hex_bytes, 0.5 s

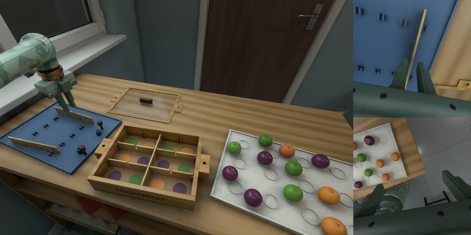R 530 154 125, 0 100 0, 90 0 -44, 110. L -400 388 506, 0 100 0, 36 0 93, 19. Base. Head 26 41. Camera 456, 0 66 75, 100 0 0

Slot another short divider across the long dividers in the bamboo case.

8008008008008008000007FF7FD950800800800D3F800800800800800
